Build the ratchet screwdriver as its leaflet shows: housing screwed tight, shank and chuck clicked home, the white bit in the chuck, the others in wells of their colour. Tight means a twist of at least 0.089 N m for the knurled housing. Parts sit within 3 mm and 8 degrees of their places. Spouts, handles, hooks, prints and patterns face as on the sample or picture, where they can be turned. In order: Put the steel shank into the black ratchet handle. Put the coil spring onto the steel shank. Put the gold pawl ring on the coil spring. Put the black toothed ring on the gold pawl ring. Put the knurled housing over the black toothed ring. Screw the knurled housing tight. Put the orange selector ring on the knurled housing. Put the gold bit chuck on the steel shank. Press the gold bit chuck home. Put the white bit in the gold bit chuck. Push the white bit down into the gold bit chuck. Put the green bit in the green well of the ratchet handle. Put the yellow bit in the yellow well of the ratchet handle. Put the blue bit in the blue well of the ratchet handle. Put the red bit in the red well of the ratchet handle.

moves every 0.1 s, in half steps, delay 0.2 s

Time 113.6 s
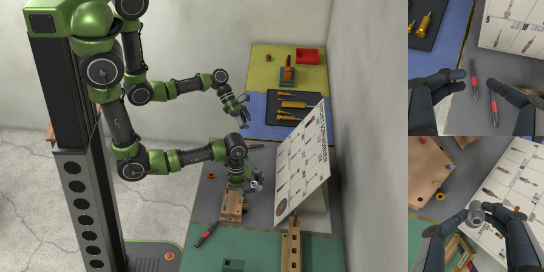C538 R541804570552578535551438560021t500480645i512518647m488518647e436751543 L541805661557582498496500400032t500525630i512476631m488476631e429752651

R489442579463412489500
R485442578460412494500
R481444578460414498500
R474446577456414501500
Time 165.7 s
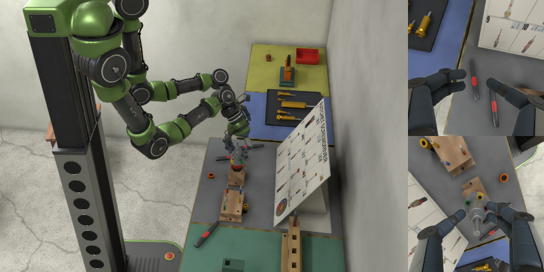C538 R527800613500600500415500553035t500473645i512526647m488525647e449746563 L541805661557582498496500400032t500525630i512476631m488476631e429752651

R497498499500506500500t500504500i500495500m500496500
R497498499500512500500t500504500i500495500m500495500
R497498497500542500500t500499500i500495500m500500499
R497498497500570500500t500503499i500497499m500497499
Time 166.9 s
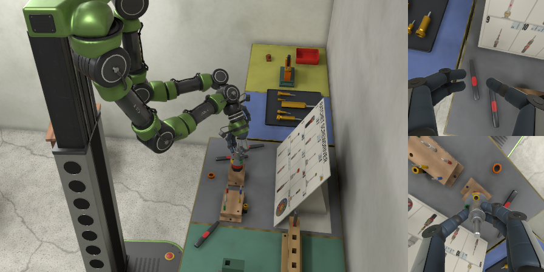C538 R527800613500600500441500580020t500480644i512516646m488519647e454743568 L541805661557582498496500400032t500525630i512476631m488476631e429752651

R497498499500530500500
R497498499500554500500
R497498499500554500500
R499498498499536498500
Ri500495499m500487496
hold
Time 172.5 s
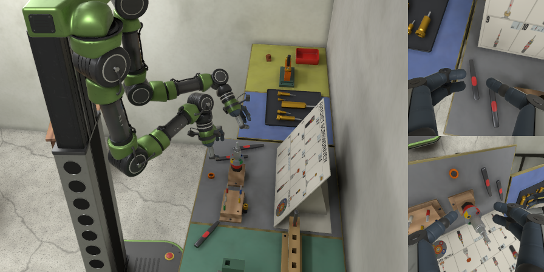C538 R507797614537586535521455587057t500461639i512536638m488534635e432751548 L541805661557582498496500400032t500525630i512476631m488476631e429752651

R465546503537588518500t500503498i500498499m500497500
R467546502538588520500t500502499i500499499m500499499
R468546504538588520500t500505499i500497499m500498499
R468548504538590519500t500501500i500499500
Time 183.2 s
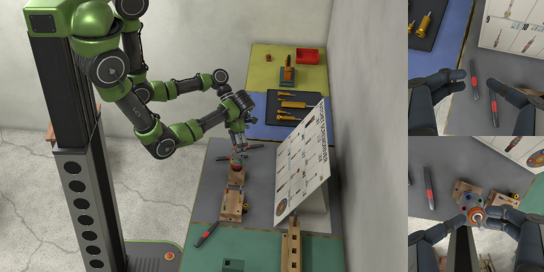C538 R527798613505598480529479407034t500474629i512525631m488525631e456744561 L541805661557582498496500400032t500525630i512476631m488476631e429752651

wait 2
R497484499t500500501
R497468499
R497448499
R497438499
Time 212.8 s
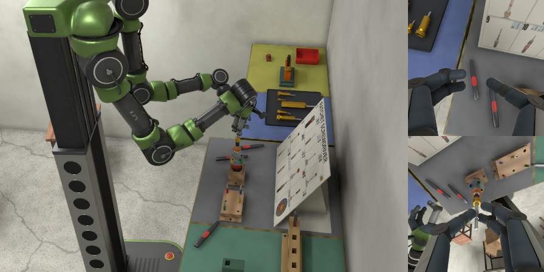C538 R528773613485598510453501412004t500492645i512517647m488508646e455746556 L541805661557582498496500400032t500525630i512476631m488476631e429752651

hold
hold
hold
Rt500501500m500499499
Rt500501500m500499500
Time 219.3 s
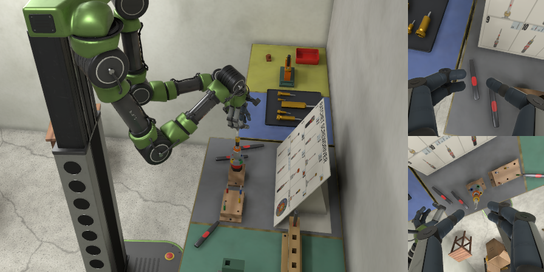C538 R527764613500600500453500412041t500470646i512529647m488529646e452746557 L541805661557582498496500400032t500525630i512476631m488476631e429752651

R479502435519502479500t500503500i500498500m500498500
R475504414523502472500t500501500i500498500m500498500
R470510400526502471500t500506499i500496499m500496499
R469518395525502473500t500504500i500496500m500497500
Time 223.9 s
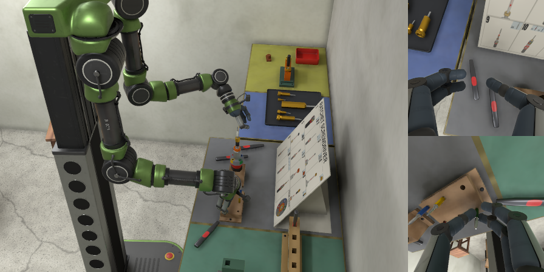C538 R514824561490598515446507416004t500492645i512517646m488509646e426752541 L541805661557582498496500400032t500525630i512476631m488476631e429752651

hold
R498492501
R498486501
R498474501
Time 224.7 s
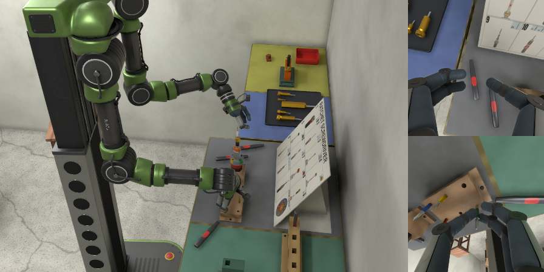C538 R514821561490598515446507416003t500493645i512517646m488509646e425752541 L541805661557582498496500400032t500525630i512476631m488476631e429752651

hold
hold
hold
hold
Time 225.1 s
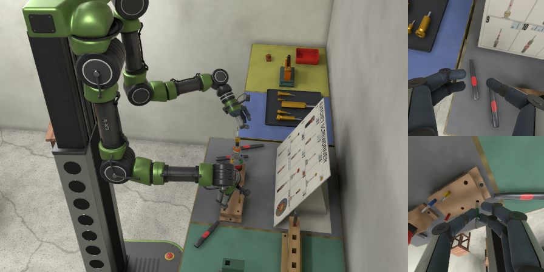C538 R514817561490598515446507416003t500493645i512517646m488509646e424752541 L541805661557582498496500400032t500525630i512476631m488476631e429752651

R507490515499498498500
R516480531499494498500
R532466555499490498500
R543454577500486500500
R553444594500482500500
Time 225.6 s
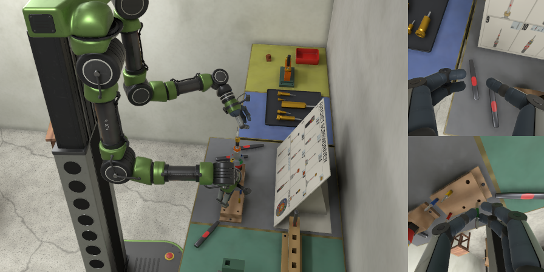C538 R515816563490598515447507416003t500493645i512517646m488509646e425752541 L541805661557582498496500400032t500525630i512476631m488476631e429752651

R561438605500480500500
R562436608501480502500
R562434610499480503500
R559436605499480503500
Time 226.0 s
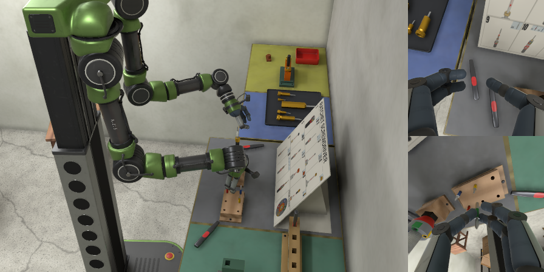C538 R523808576489599513454507411003t500493645i512517646m488509646e435751542 L541805661557582498496500400032t500525630i512476631m488476631e429752651

R557440599499482503500
R545450582499486503500
R534460567499488503500
R514476550
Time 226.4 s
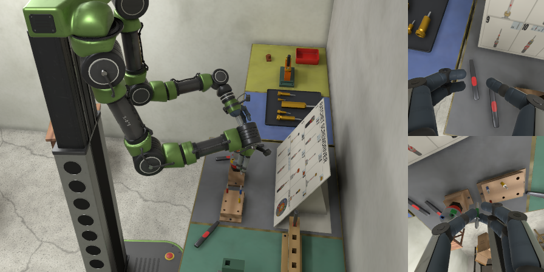C538 R532798592486598511464505407003t500493645i512517646m488509646e450748548 L541805661557582498496500400032t500525630i512476631m488476631e429752651

R496490541501496502500
R481502540
R471508541
R472514536
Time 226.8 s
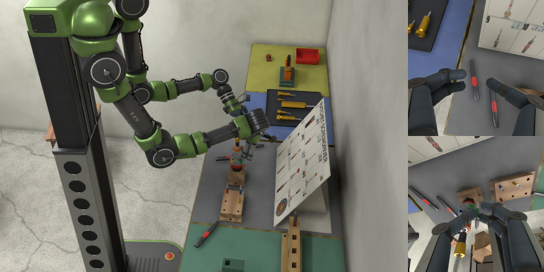C538 R536794602484598509469504405003t500493645i512517646m488509646e458745552 L541805661557582498496500400032t500525630i512476631m488476631e429752651

R479516526
R488512514
hold
hold
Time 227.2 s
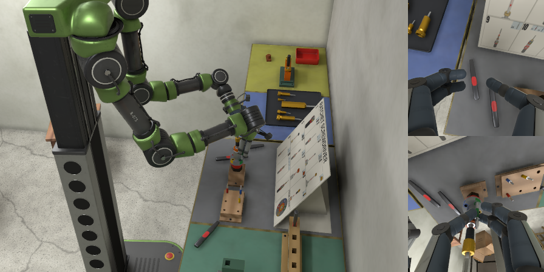C538 R533796608484598509469504405003t500493645i512517646m488509646e456746554 L541805661557582498496500400032t500525630i512476631m488476631e429752651

hold
hold
hold
R493498498
R491498499
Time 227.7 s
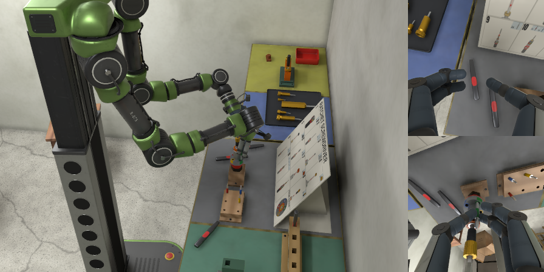C538 R532797609484598510469504405003t500493645i512517646m488509646e456746554 L541805661557582498496500400032t500525630i512476631m488476631e429752651

hold
hold
hold
hold
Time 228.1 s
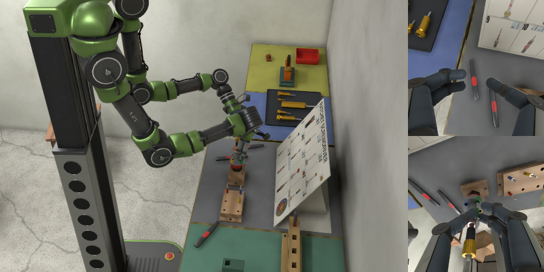C538 R531797609484598510469504405003t500493645i512517646m488509646e455746553 L541805661557582498496500400032t500525630i512476631m488476631e429752651

R497502499
R497506497
R497508497
R497508497
R497506499
hold
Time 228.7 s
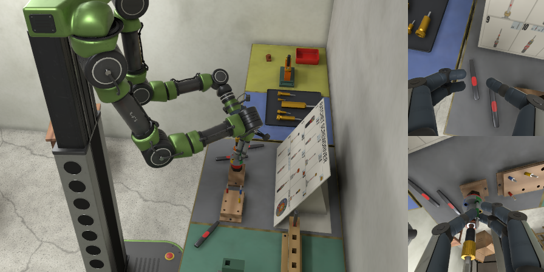C538 R531797609484598510469504405003t500493645i512517646m488509646e455746553 L541805661557582498496500400032t500525630i512476631m488476631e429752651

hold
hold
hold
R497506499
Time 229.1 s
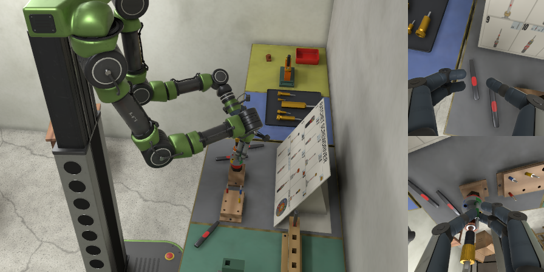C538 R531798609484598510469504405003t500493644i512517646m488510646e455746553 L541805661557582498496500400032t500525630i512476631m488476631e429752651

R497514499
R497520499
R497520499
hold
hold
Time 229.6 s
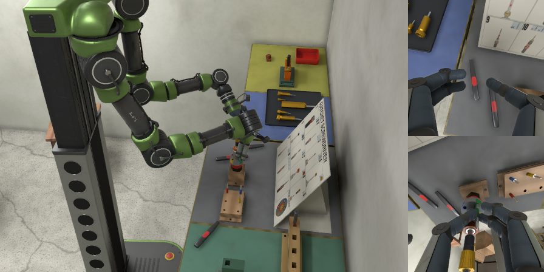C538 R531801609484598510469504405003t500493644i512517646m488510646e455746553 L541805661557582498496500400032t500525630i512476631m488476631e429752651

hold
R497500499
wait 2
Rt500494501m500503500
hold
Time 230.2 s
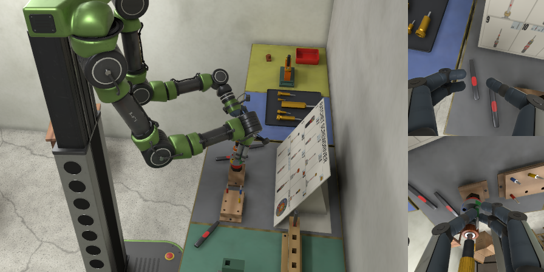C538 R531802609484598510469504405003t500493644i512517646m488510646e455746553 L541805661557582498496500400032t500525630i512476631m488476631e429752651

Rt500494501
Rt500494501m500503499
Rt500493501m500503500
Rt500494501
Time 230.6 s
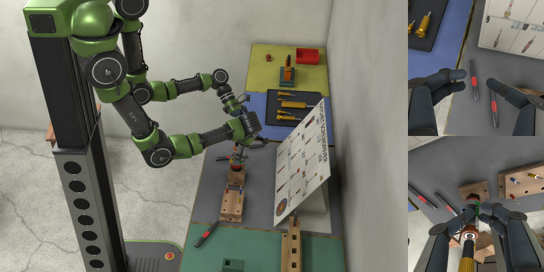C538 R531802609484598510469504405010t500488645i512517646m488512646e455746553 L541805661557582498496500400032t500525630i512476631m488476631e429752651

Rt500499501
Rt500504500
Rt500505499
hold
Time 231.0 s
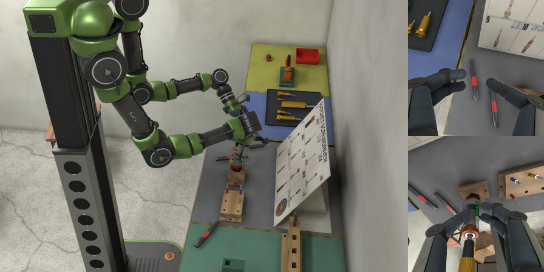C538 R531802609484598510469504405016t500482647i512517646m488515646e455746553 L541805661557582498496500400032t500525630i512476631m488476631e429752651

Rt500504499
Rt500504499
Rt500504499
hold
R499498496t500500499
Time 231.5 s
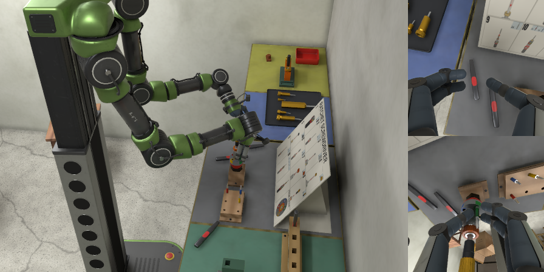C538 R531802609484598510469504405011t500488646i512517646m488515646e455746553 L541805661557582498496500400032t500525630i512476631m488476631e429752651

R509492482t500498500
R521486466t500495501
R530482455t500497501
R531482452t500499501
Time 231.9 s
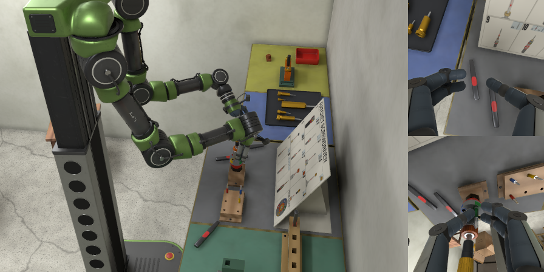C538 R532802608484598510469504405010t500489645i512517646m488515646e455746553 L541805661557582498496500400032t500525630i512476631m488476631e429752651

R522486464t500501500
hold
Rm500500501
hold
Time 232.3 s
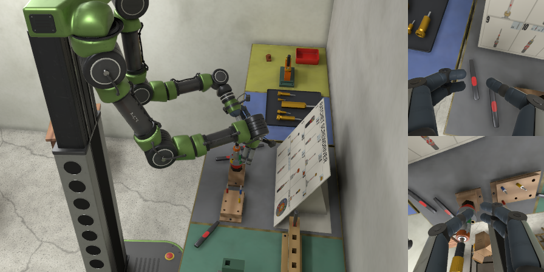C538 R536799601484598510469504405012t500487646i512517646m488515646e457745552 L541805661557582498496500400032t500525630i512476631m488476631e429752651

hold
Rt500493500i500501500m500503500
Rt500486500i500509500m500512500
Rt500484500i500515500m500517500
Rt500480500i500523500m500522500
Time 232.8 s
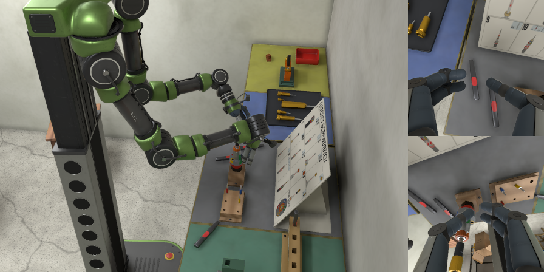C538 R537799601484598510469504405013t500486646i512517646m488515647e458745552 L541805661557582498496500400032t500525630i512476631m488476631e429752651

Rt500475501i500528500m500527500
Rt500471500i500527499m500529499
Rt500470500i500529500m500528500
Rt500473499i500525500m500525499
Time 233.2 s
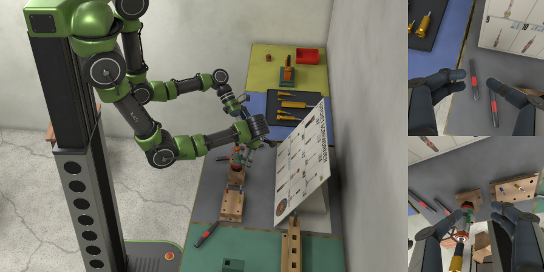C538 R537799601484598510469504405059t500463646i512539647m488538647e458745552 L541805661557582498496500400032t500525630i512476631m488476631e429752651

hold
Ri500508499m500509499
R496502493t500508500i500492500m500492500
R493508479t500511500i500488500m500488500
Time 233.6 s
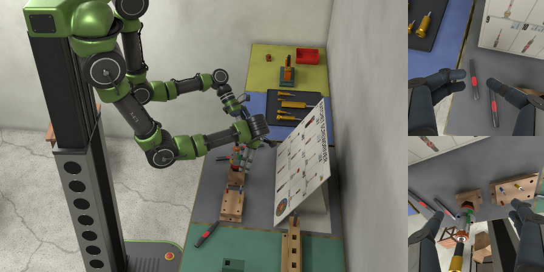C538 R537799601484598510469504405125t500429646i512572647m488571647e458745552 L541805661557582498496500400032t500525630i512476631m488476631e429752651

R487516460499502498500t500511500i500489500m500488500
R482526436501504497500t500510499i500490499m500490499
R476536417501506497500t500510500i500489500m500489500
R471544402501508497500t500510500i500489500m500488500
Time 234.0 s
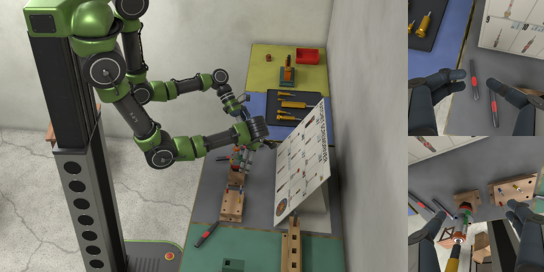C538 R536800598484598510469504405107t500437646i512562647m488561647e457746551 L541805661557582498496500400032t500525630i512476631m488476631e429752651

R469546396501508497500t500511500i500488500m500488500
R470544400501508497500t500511500i500489500m500488500
R474540412501508497500t500511500i500489500m500488500
R479532429t500511500i500488500m500488500
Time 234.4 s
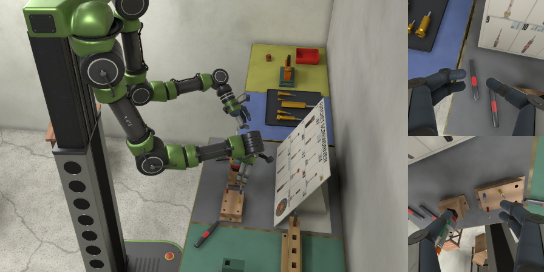C538 R533806585486598511465506406082t500450646i512549647m488548647e449748546 L541805661557582498496500400032t500525630i512476631m488476631e429752651

R484522450500504500500t500511500i500488500m500488500
R491512471t500512500i500488500m500488500
Rt500513500i500488500m500488500
Rt500513500i500487500m500488500
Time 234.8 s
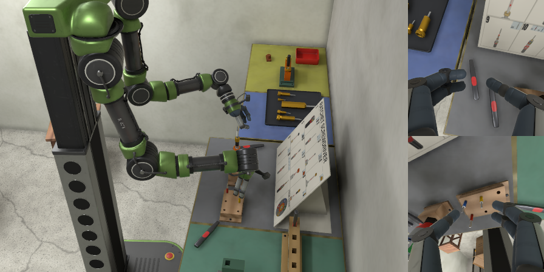C538 R529812572487598512462507408054t500463646i512535647m488534647e444750543 L541805661557582498496500400032t500525630i512476631m488476631e429752651

Rt500504499i500498499m500499499
Rt500505498i500496499m500496499
Rt500505500i500495500m500495500
R497504499t500504500i500497500m500497500
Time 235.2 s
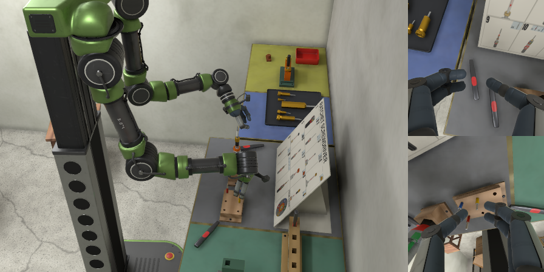C538 R529813571487598512462506408028t500477646i512523647m488522647e444750542 L541805661557582498496500400032t500525630i512476631m488476631e429752651

R497520499t500505499i500496499m500497499
R496538499500502500500t500500501i500499500m500501500
R496552501t500503500i500498500m500498500
R496554501t500500501i500500501m500500501
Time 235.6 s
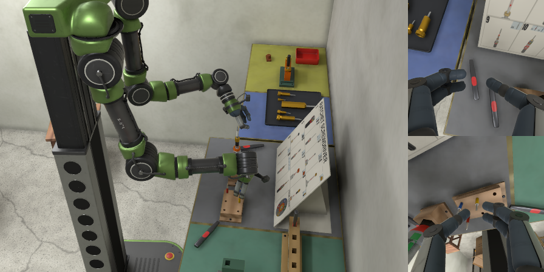C538 R529813571487598512462506408021t500481645i512519646m488518646e444750542 L541805661557582498496500400032t500525630i512476631m488476631e429752651

R498546501t500502499i500499500m500499500
R499534498t500499500i500499500m500499500
Rm500499500
hold
